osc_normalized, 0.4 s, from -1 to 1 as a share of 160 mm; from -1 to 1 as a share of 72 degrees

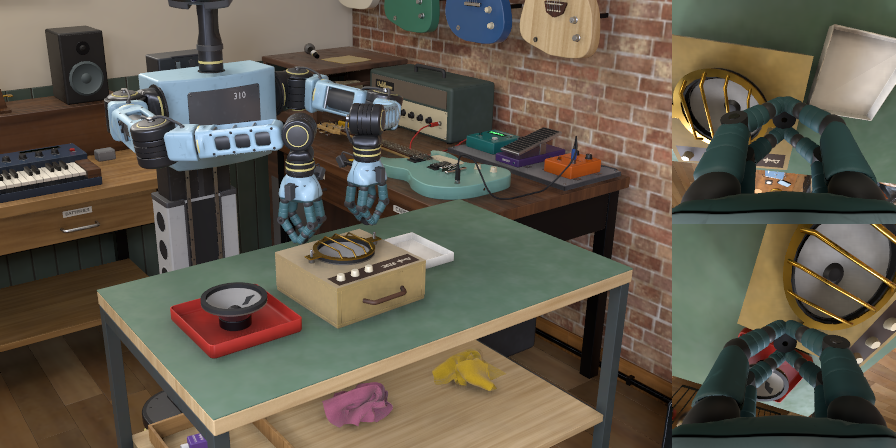R 554 -59 145, -1 0 -100, 89 46 -1, 0, tips 19 -4 131, 19 7 131, -19 7 131, -19 -4 131. L 551 113 145, -1 0 -100, -14 99 0, 0, tips 19 3 130, 19 -3 130, -19 -3 130, -19 3 130. Base. Camera 1906 -893 770, -77 53 -36, 57 82 -1

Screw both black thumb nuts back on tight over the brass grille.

[0.081, 0.015, -0.024, 0.001, 0.004, -0.013, 1.00, 0.001, 0.027, -0.016, 0.000, -0.034, -0.026, 0.000, -0.033, -0.025, 0.000, 0.034, -0.026, 0.086, -0.013, -0.019, -0.001, 0.002, 0.054, 1.00, 0.000, 0.000, 0.000, 0.000, 0.000, 0.000, 0.000, 0.000, 0.000, 0.000, 0.000, 0.000, 0.000, 0.000, 0.000]
